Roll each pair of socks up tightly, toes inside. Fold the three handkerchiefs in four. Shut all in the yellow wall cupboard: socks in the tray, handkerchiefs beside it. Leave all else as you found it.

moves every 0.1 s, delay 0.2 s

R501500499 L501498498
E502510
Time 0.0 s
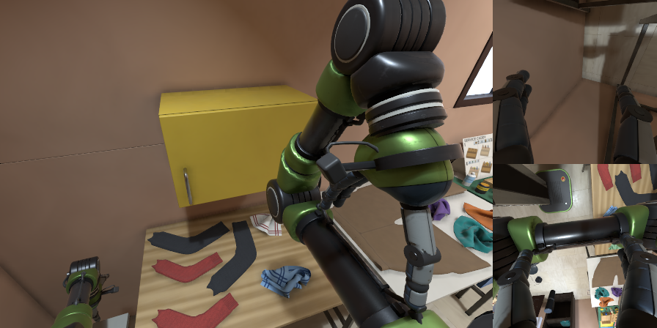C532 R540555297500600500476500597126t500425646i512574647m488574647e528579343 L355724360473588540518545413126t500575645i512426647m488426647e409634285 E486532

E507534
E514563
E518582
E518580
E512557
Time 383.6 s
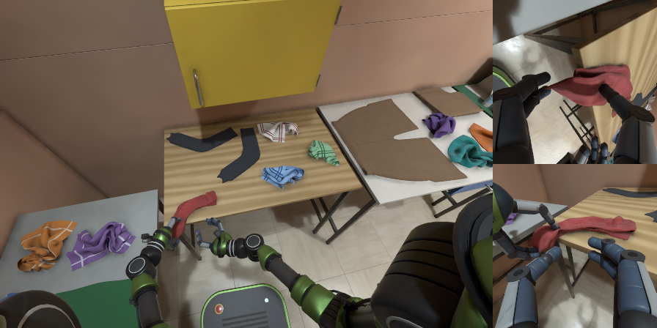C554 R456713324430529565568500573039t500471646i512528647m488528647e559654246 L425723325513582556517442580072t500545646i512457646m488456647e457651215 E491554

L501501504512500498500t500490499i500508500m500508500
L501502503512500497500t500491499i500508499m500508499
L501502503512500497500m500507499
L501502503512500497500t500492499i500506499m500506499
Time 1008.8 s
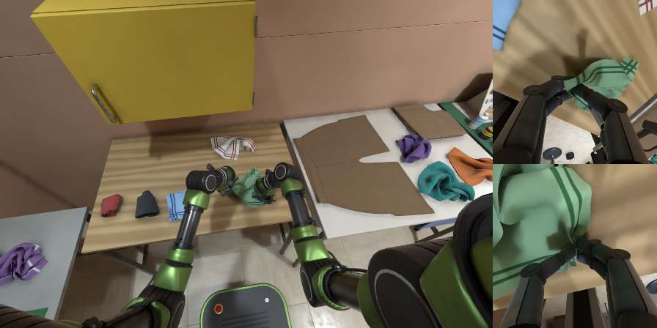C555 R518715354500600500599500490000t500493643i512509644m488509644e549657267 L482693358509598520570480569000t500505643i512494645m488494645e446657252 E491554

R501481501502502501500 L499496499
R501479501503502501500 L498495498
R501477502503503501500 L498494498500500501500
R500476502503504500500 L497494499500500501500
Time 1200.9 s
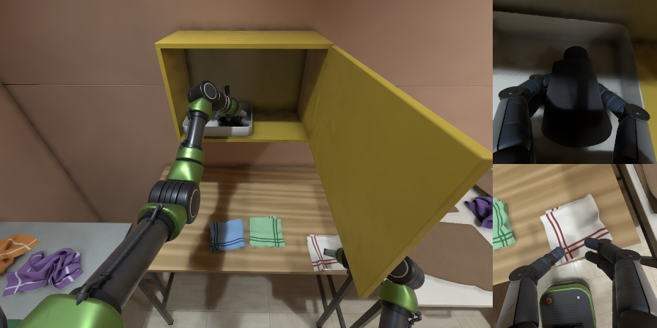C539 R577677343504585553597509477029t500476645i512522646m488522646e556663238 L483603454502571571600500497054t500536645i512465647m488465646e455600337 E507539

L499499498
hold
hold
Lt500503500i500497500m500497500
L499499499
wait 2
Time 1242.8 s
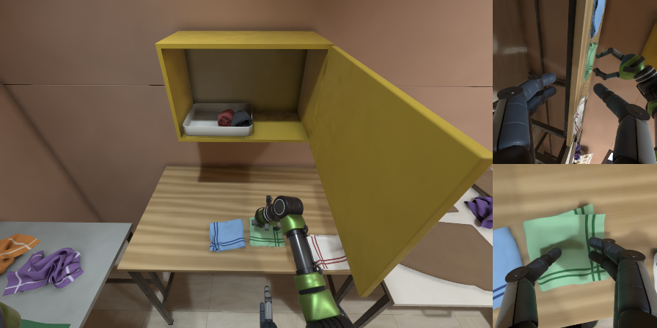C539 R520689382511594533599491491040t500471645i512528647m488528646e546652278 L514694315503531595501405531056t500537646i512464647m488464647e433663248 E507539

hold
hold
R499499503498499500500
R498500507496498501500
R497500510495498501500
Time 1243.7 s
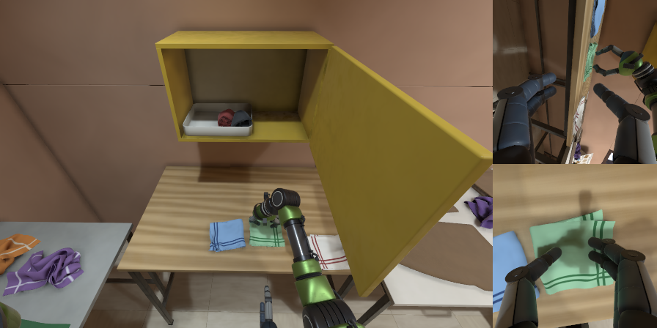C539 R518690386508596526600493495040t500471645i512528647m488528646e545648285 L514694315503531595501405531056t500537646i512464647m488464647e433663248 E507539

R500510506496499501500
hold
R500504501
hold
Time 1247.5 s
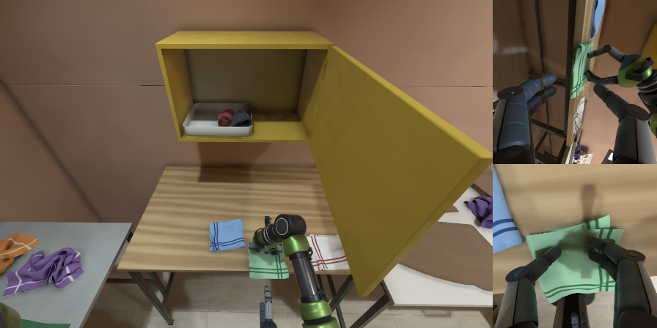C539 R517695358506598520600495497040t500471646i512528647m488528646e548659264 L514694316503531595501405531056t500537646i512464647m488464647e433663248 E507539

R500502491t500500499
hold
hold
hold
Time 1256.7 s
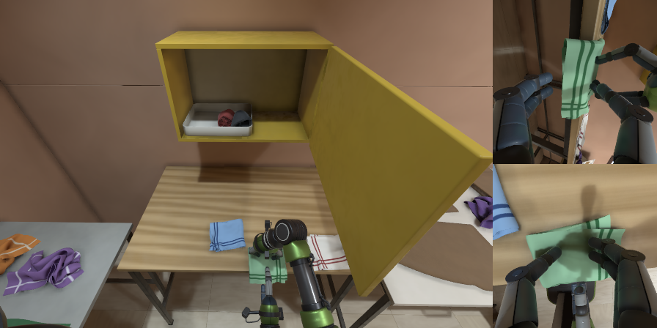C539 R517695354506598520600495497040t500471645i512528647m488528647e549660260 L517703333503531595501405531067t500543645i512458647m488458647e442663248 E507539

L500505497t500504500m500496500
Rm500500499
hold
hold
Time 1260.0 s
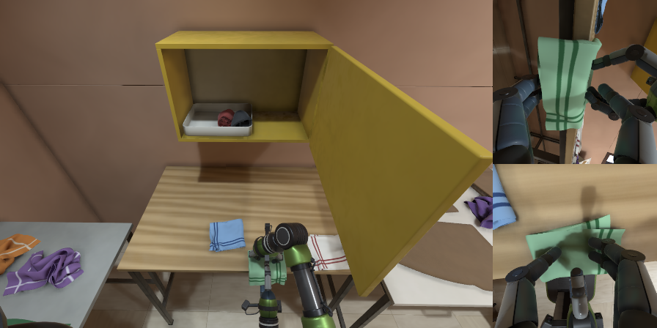C539 R517695350506598520600495497040t500471645i512528647m488528647e549661257 L516702340503521598501402521070t500543645i512456647m488456647e447663250 E507539

L500492498t500496500i500505500m500505500
L500494497t500499500i500501500m500501500
L499496495t500495500i500504500m500504500
L499497493t500497500
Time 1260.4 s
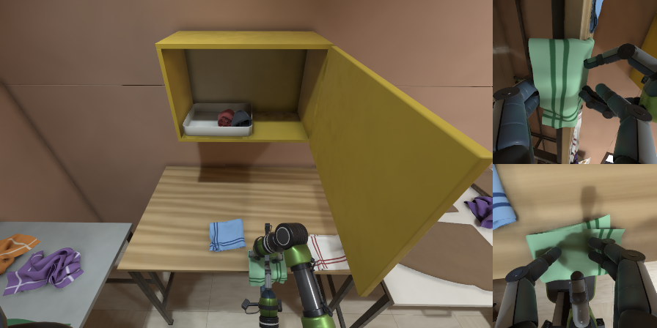C539 R517695350506598520600495497040t500471645i512528647m488528647e549661257 L516699340503521598501402521064t500540645i512459647m488460647e446663250 E507539

L499498493i500502500m500502500
Lt500493499i500506499m500506499
L500499497t500498500i500501500m500501500
Lt500494499i500505500m500505500
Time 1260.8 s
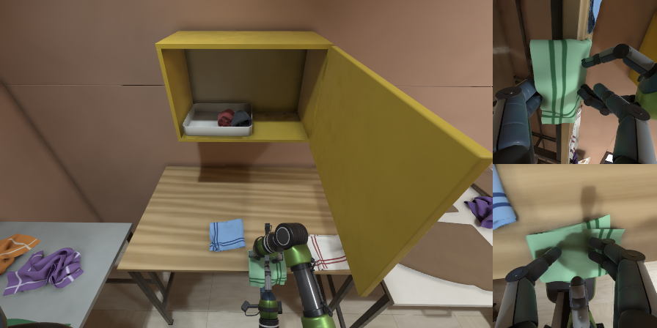C539 R517695350506598520600495497040t500471645i512528647m488528647e549661257 L516698338503521598501402521058t500537645i512462647m488462647e445663249 E507539

Rm500501499 Lt500503500i500500501m500500501
hold
Li500499500m500499500
Rm500500501
hold
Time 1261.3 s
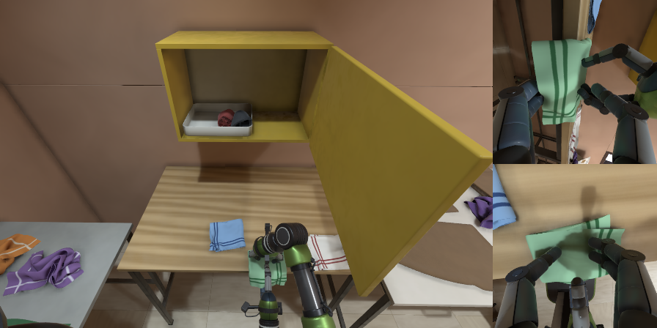C539 R517695350506598520600495497040t500471645i512528647m488528646e549661257 L516698338503521598501402521053t500535645i512465647m488465647e444663249 E507539

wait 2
L500499498
L500498498499500500500t500497500i500503500m500503500
L500497497
L500496497t500498500i500502500m500502500
L500497497498500500500t500494499i500505499m500505499
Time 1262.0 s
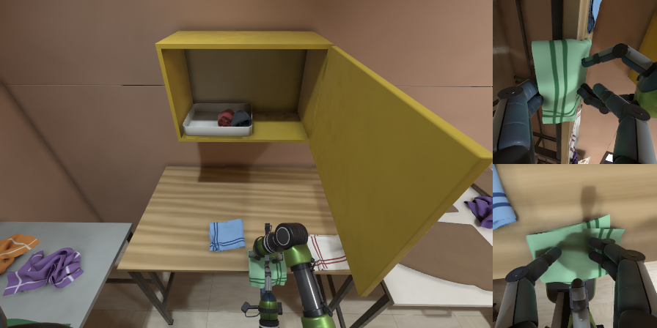C539 R517695350506598520600495497040t500471645i512528647m488528647e549661257 L516698337503521598501402521054t500536645i512465647m488465647e444663249 E507539

L500497498t500496500i500505500m500505500
Rm500499499 L500497498498500500500t500496500i500505500m500505500
L499497499498500500500t500496501i500504500m500504500
L499497498498500500500i500505500m500505500
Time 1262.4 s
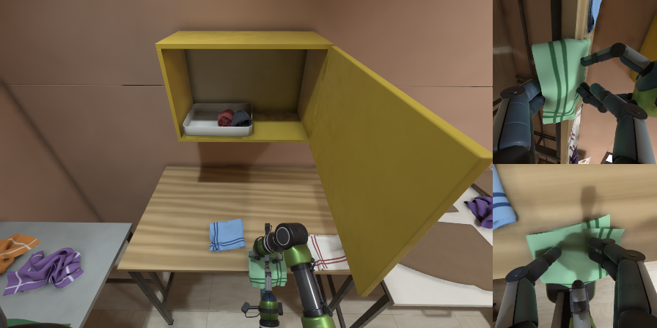C539 R517695350506598520600495497040t500471645i512528647m488528647e549661257 L516697337503523597501403523044t500531645i512469646m488469646e443663249 E507539

L500497499498500500500t500496500i500505500m500505500
Rm500501501 L500498498498500500500t500495500i500504500m500505500
L500498499498500500500t500495500i500504500m500505500
L500498498498500500500t500495500i500504500m500505500
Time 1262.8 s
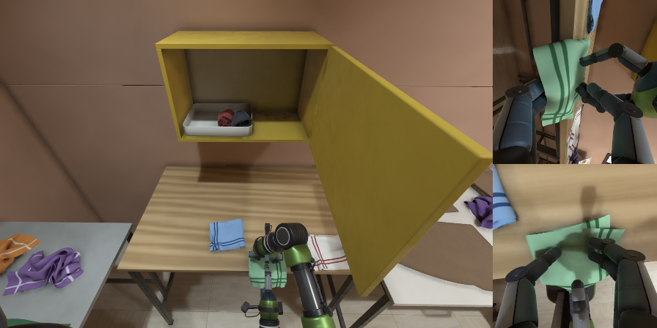C539 R517695350506598520600495497039t500471645i512528647m488527646e549661257 L516697336503525597501403525035t500527645i512475646m488475646e442663248 E507539

L500499498498500500500t500495500i500504500m500505500
L500500497498500500500t500495500i500504500m500505500
L500501498498500500500t500495500i500504500m500505500
L500501498498500500500t500495500i500504500m500505500
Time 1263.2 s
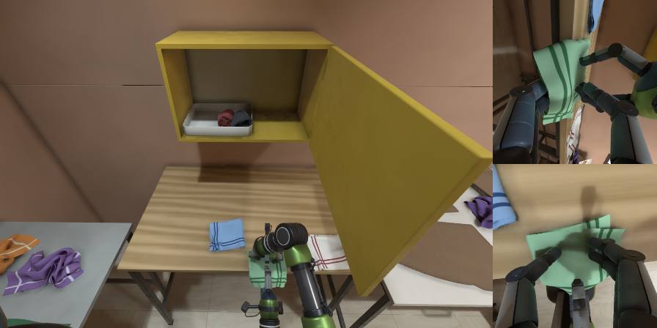C539 R517695350506598520600495497040t500471645i512528647m488528647e549661257 L516696336503528596501404528024t500521645i512479646m488480646e441663248 E507539

L500500498498500500500i500504500m500504500
L500500498i500504500
Lt500497499i500502499m500502499
Lt500499500i500502500m500501500
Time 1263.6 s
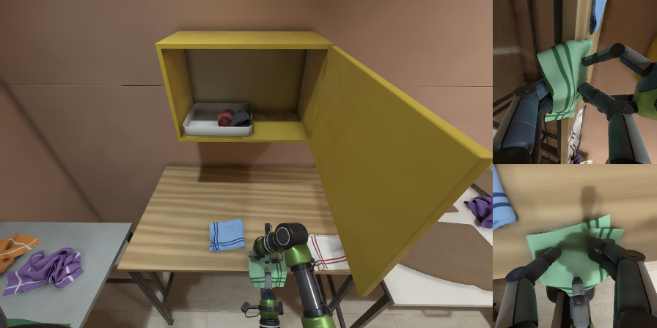C539 R517695350506598520600495497040t500471645i512528647m488528647e549661257 L516697336503530595501405530013t500515645i512484646m488486647e441663248 E507539

Rm500501500 Lt500497499m500502499
Lt500498501i500502501m500502501
Lt500496500i500504500m500504500
Li500505500m500504500
Lt500495500i500505500m500505500
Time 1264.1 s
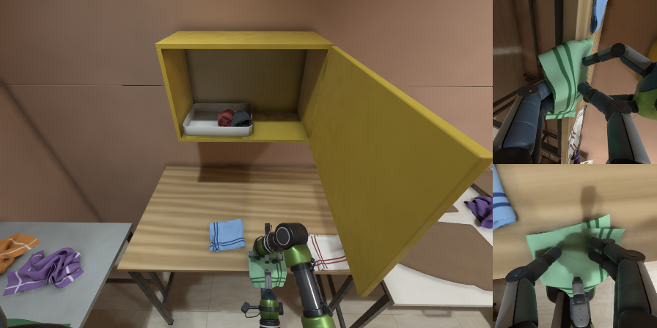C539 R517695350506598520600495497040t500471645i512528647m488528647e549661257 L516697335503531595501405531008t500512645i512486647m488488646e440663248 E507539

Li500505500m500505500
Lt500496500i500505500m500505500
Lt500494500i500506500m500506500
Lt500498499i500507499m500507499
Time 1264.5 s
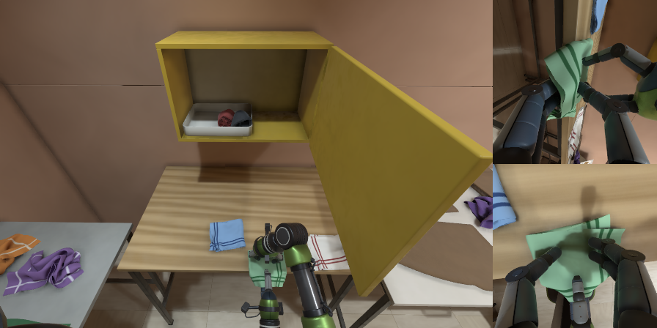C539 R517695350506598520600495497040t500471645i512528647m488528647e549661257 L516697335503531595501405531001t500509646i512491647m488491647e440663248 E507539

Li500508499m500508499
Lt500492497i500507497m500507497
Lt500487495i500508496m500508496
Lt500482492i500511494m500511494
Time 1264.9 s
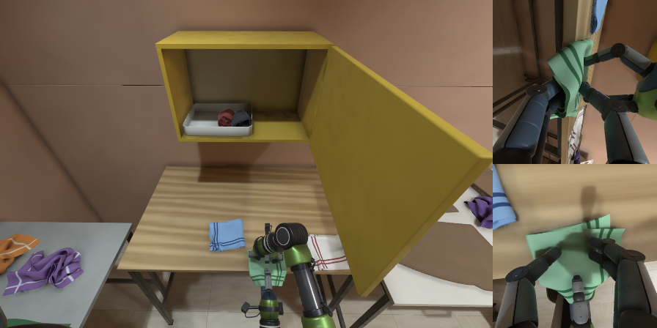C539 R517695350506598520600495497040t500471645i512528647m488528647e549661257 L516697335503531595501405531000t500511647i512494648m488494648e440663248 E507539

hold
hold
Lt500484493
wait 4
R501492500
R502484501
R504480503502500499500
R508483503505500498500
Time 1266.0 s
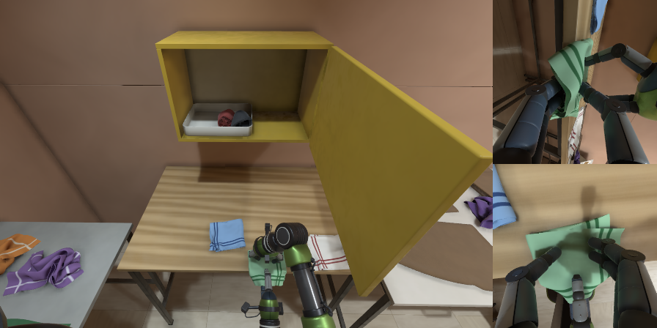C539 R517694350506598520600494497040t500471646i512528647m488528647e549661257 L516697335503531595501405531000t500510647i512493648m488493648e440663248 E507539

R515488504508501498500t500501500
R522491505510501497500
R530493506511501497500
R536495507511501497500
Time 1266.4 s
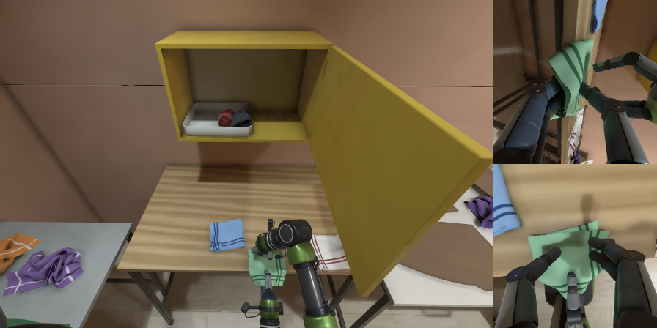C539 R520688352508596525600493496040t500471646i512528647m488528647e549661257 L516697335503531595501405531000t500510647i512493648m488493648e440663247 E507539

R541496507512501497500
R543497507512501497500
R542498507511500497500
R540499507509500497500
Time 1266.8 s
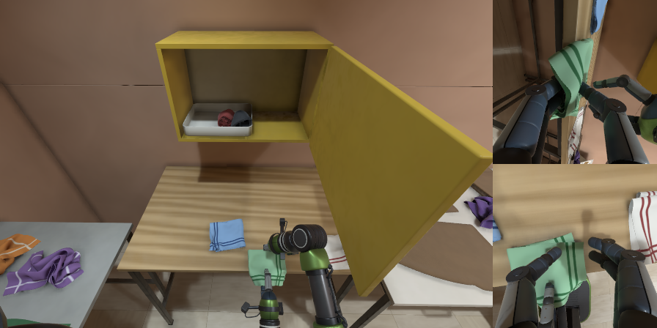C539 R532687355511592537599491494040t500471646i512528647m488528647e552662253 L516697335503531595501405531000t500510647i512493648m488493648e440663247 E507539

R539500507507499497500
R538500507505499498500
R537500506505499499500
R537500506504499499500 L500499499
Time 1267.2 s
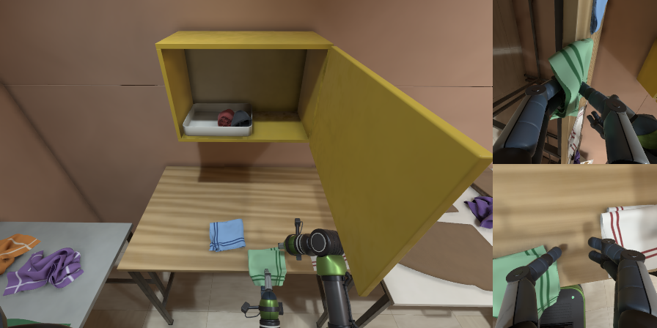C539 R546686357513588546599488493040t500471646i512528647m488528647e554662249 L516697335503531595501405531000t500510647i512493648m488493648e440663248 E507539

R536500506505498499500 L500496499
R536501507504498498500 L500492499
R534501507503498499500 L499488499
R533501507502498499500 L499486499
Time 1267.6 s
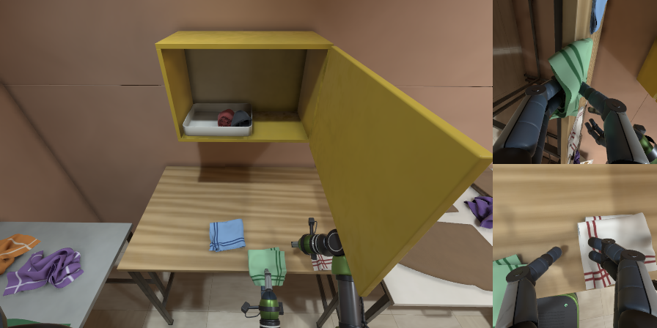C539 R558687360513585551599488495040t500471646i512528647m488528647e556662249 L516696335503531595501405531000t500510647i512493648m488493648e440663247 E507539

R531502506500498499500 L499485500499500500500
R530503506499498500500 L500485500
R528503507498498500500 L500484501498500500500
R525503506498498500500 L499484503498500500500
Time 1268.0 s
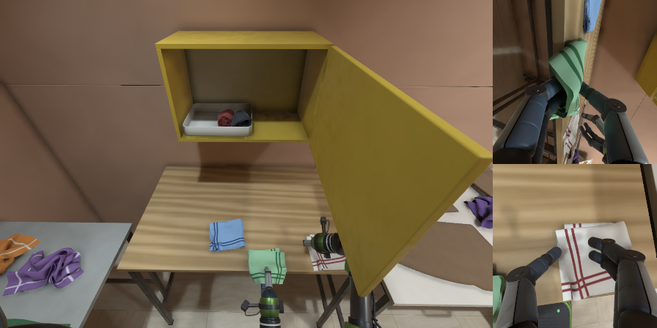C539 R569687362513584553599487497040t500471646i512528647m488528647e558662251 L516692335503531595501405531000t500510647i512493648m488493648e439663247 E507539

R517502504499498500500 L499484505498500500500
R509501501 L498485506498500500500
L498486506498500500500
L498487507498500500500
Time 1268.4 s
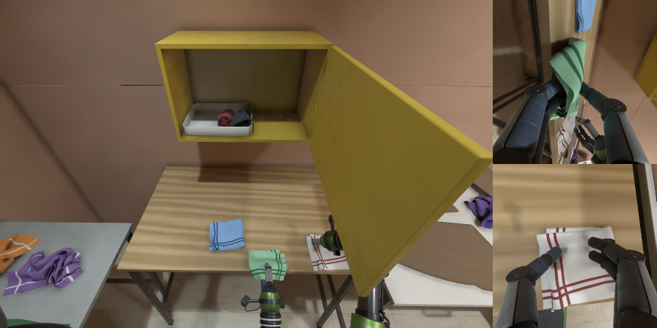C539 R576689364511585552599487500040t500471646i512528647m488528647e561661256 L516687337503534594501406534000t500510647i512493648m488493648e437663246 E507539

L499488508498500500500
L499489508498500500500
L499492505
hold
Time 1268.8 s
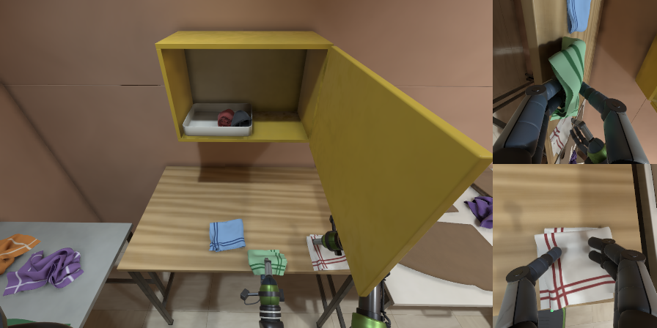C539 R577689364511585552599487500040t500471646i512528647m488528647e561661256 L516683339503536593502407536000t500510647i512493648m488493648e437663246 E507539

hold
hold
L500492504499500500500
L500485509
L500478514498500500500
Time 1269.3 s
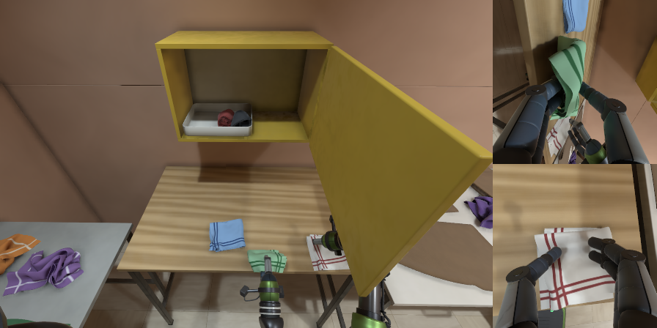C539 R577689364511585552599487500040t500471646i512528647m488528647e561661256 L515682340503537593502407537000t500510647i512493648m488493648e437663245 E507539

L499475516498500500500
L500473517498500500500
L500472517498500500500
L501472519
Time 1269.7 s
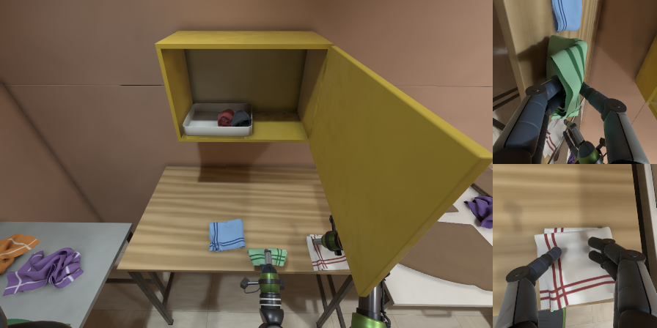C539 R577689364511585552599487500040t500471646i512528647m488528647e561661256 L516676344502539592502408539000t500510647i512493648m488493648e438663246 E507539

L501471520
L501471522
L501471522
L502470523500500499500
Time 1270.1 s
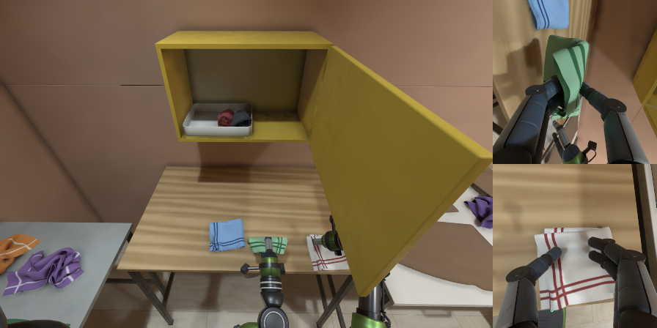C539 R577689364511585552599487500040t500471646i512528647m488528647e561661256 L516667351502541591502409541000t500510647i512493648m488493648e441663247 E507539

L502469523
L503468524499500500500
L502468524499500500500
L502467523
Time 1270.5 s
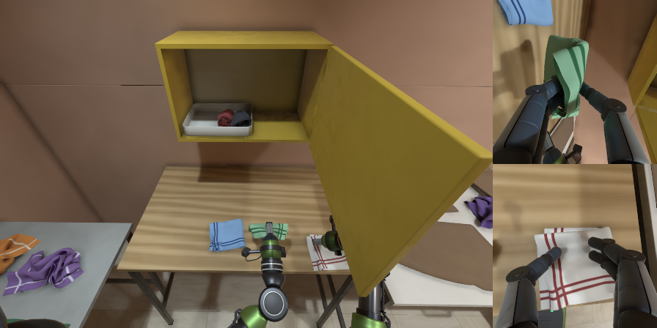C539 R577689364511585552599487500040t500471646i512528647m488528647e561661256 L517658358503541591501409541000t500510647i512493648m488493648e446663250 E507539

L502466522
L502465521
L502463520
L503462519
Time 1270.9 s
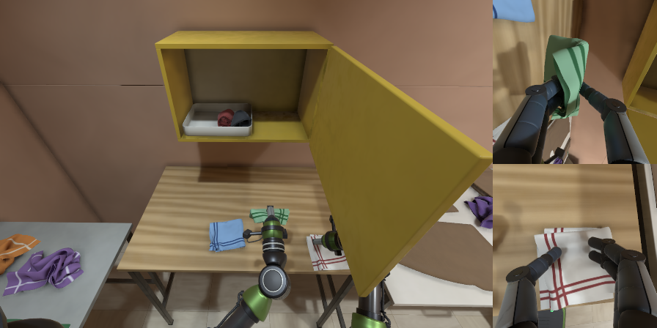C539 R577689364511585552599487500040t500471646i512528647m488528647e561661256 L518647366503542591501409542000t500510647i512493648m488493648e452663255 E507539

L503463519
L503463518
L502463518
L502462517
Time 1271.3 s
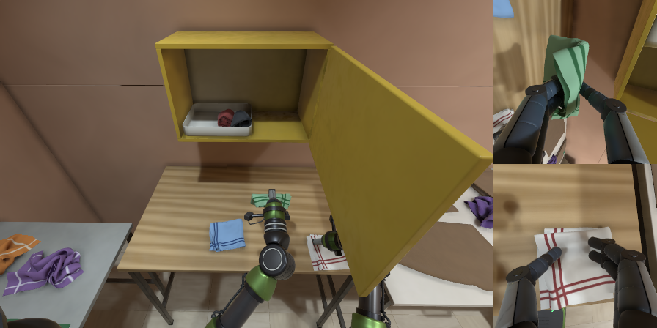C539 R577689364511585552599487500040t500471646i512528647m488528647e561661256 L519635373503542591501409542000t500510647i512493648m488493648e458662262 E507539

L503462517
L503463516
L503464516
L503464516
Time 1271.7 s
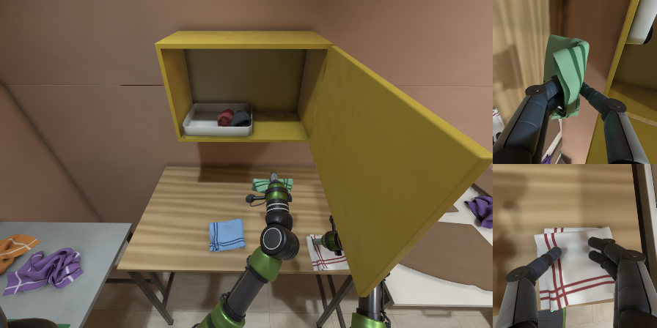C539 R577689364511585552599487500040t500471646i512528647m488528647e561661256 L520623379502542591501409542000t500510647i512493648m488493648e465659269 E507539

L503465515
L503465514
L503466514
L503467513
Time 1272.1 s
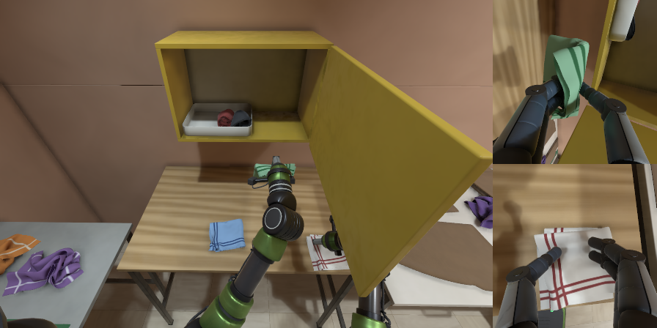C539 R577689364511585552599487500040t500471646i512528647m488528647e561661256 L521612385502542591501409542000t500510647i512493648m488493648e471655277 E507539

L503468512
L503470511
L503471511
L503472510
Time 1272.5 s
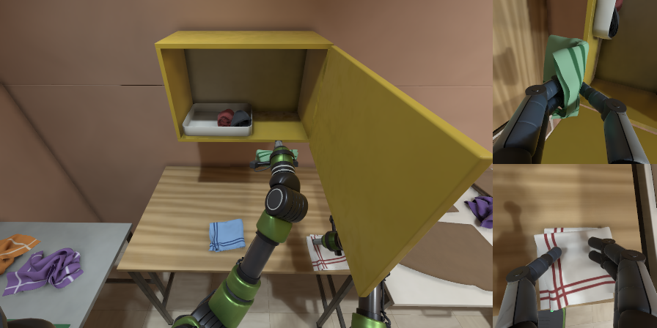C539 R577689364511585552599487500040t500471646i512528647m488528647e561661256 L523601390502542591501409542000t500510647i512493648m488493648e477650284 E507539

L502474509
L501481506
hold
hold
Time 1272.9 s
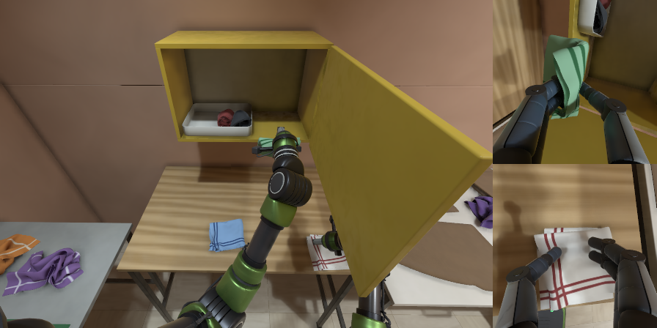C539 R577689364511585552599487500040t500471646i512528647m488528647e561661256 L524592394503542591501409542000t500510647i512493648m488493648e481645290 E507539

hold
hold
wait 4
R497499499 L496499498 B501500499
R494499498500499500500 L493499496500499500500 B504500496
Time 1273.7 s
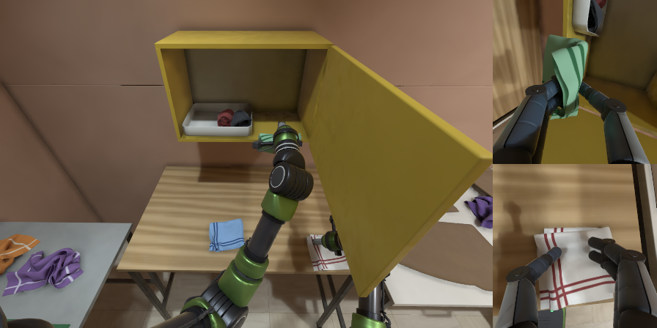C539 R577689364511585552599487500040t500471646i512528647m488528647e561661256 L524589395503542591501409542000t500510647i512493648m488493648e483644291 E507539

R490499497500498500500 L487499493500498500500 B507501492
R486500496500497500500 L483500491499497500500 B510502488
R483500495500497500500 L479500489500496500500 B512502485
R482499493500497500500 L478500487500496500500 B513501485
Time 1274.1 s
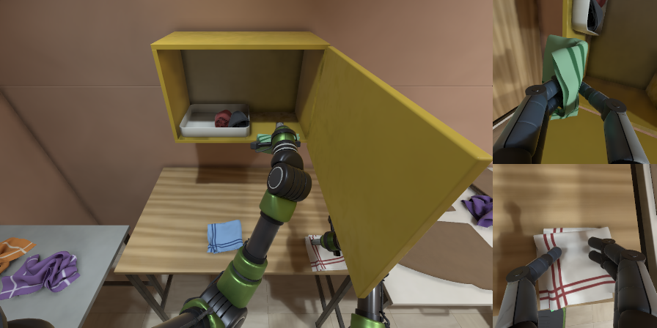C539 R577687367510585552599487502040t500471646i512528647m488528647e563659259 L524588397501542591501409542000t500510647i512493648m488493648e484643294 E507539

R483499493500497500500 L479499486500496500500 B512501486
R485499493500497500500 L482498487 B510501489
R489499495 L487499490500498500500 B507501492
R493499497500498500500 L491499494
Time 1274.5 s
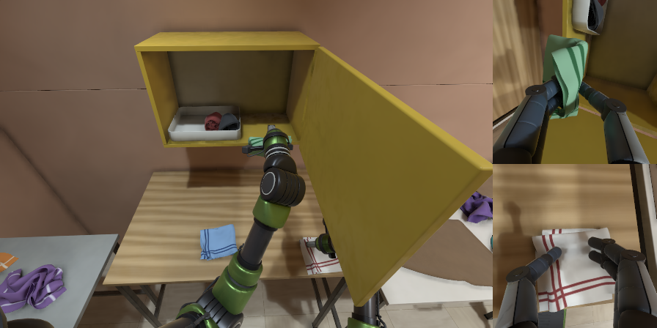C539 R570689359509585552599487504040t500471646i512528647m488528647e559662251 L516590387498542591499409542000t500510647i512493648m488493648e480647286 E507539

L496499497500499500500
hold
hold
hold
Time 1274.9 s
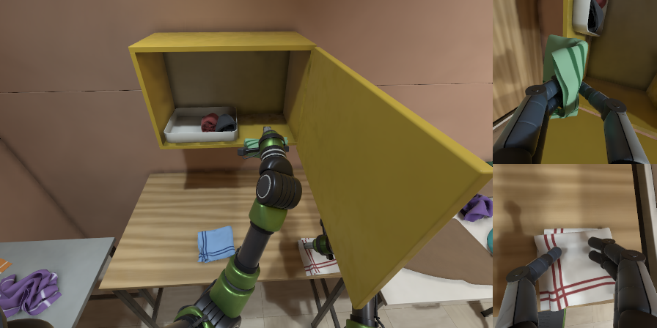C539 R567690362507585552599487507040t500471646i512528647m488528647e559663254 L513591389496542591498409542000t500510647i512493648m488493648e479650289 E507539

hold
R499499499
hold
hold
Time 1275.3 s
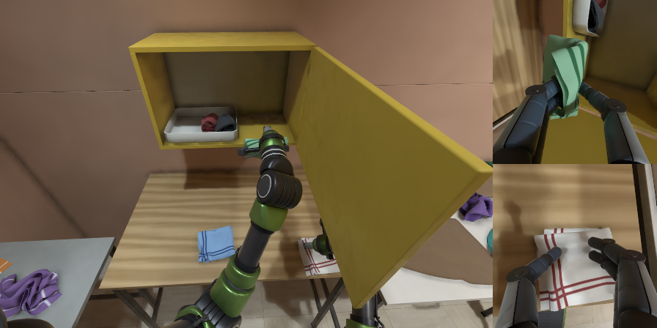C539 R567691363507585552599487507040t500471646i512528647m488528647e559663254 L513591390496542590498409542000t500510647i512493648m488493648e479650289 E507539

L499499498
hold
hold
hold
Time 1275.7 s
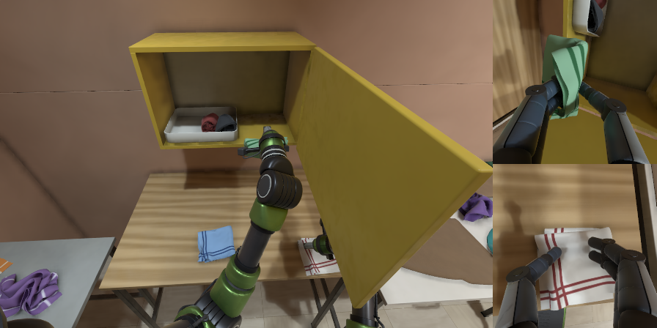C539 R567690363507585552599487507040t500471646i512528647m488528647e559663254 L513591390496542591498409542000t500510647i512493648m488493648e479650289 E507539

L501494507
L503488515
L504484522
L504483526
L504483528
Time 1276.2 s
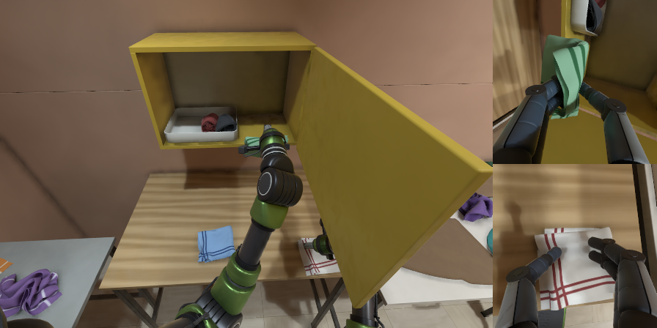C539 R567690363507585552599487507040t500471646i512528647m488528647e559663254 L513590392496542591498409542000t500510647i512493648m488493648e480648291 E507539

L504483530
L502486531
L501488534
L500491536
